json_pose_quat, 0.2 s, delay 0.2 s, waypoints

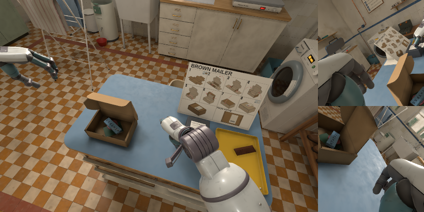R 752 -110 130, 19 -6 -98, 70 71 9, 31, tips 24 23 136, 24 94 139, 8 54 93. L 739 421 320, 18 -24 -95, -67 68 -30, 56, tips 21 -20 153, 30 -96 155, 6 -97 155. Base. Camera 441 -116 730, 60 14 -79, 28 -96 5
{"right": {"position": [0.752, -0.110, 0.130], "rotation": [0.099, 0.381, 0.919, 0.007], "gripper": 0.031, "thumb": [0.024, 0.023, 0.136], "index": [0.024, 0.094, 0.139], "middle": [0.008, 0.054, 0.093]}, "left": {"position": [0.739, 0.421, 0.320], "rotation": [0.038, -0.369, 0.916, -0.149], "gripper": 0.056, "thumb": [0.021, -0.020, 0.153], "index": [0.030, -0.096, 0.155], "middle": [0.006, -0.097, 0.155]}, "base": [0.000, 0.000, 0.000]}

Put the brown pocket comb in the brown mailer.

{"right": {"position": [0.785, -0.232, 0.129], "rotation": [0.071, 0.426, 0.902, 0.004], "gripper": 0.029, "thumb": [0.024, 0.024, 0.136], "index": [0.024, 0.092, 0.137], "middle": [0.009, 0.054, 0.093]}, "left": {"rotation": [0.035, -0.373, 0.916, -0.145], "thumb": [0.021, -0.019, 0.153]}, "base": [0.000, -0.001, 0.000]}
